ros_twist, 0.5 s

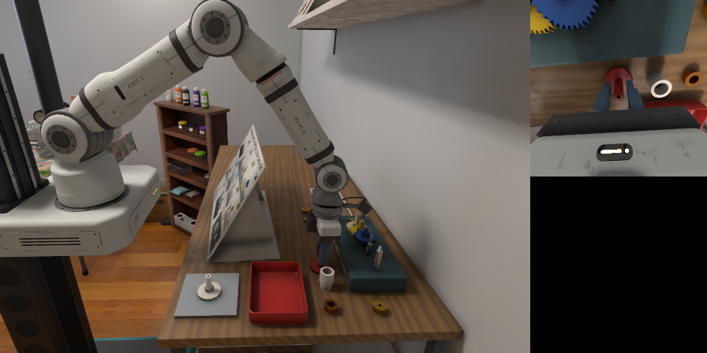R 627 -73 839, 0 0 -100, -2 -100 0, 26. Base. Camera 459 -706 1324, 4 92 -39, 100 -4 1

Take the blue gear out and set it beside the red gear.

twist: {linear: {x: 0.005, y: 0.002, z: 0.106}, angular: {x: 0.00, y: 0.00, z: 0.00}}
gripper: {position: 0.026}
cmd_vel: {linear: {x: 0.000, y: 0.000}, angular: {z: 0.000}}
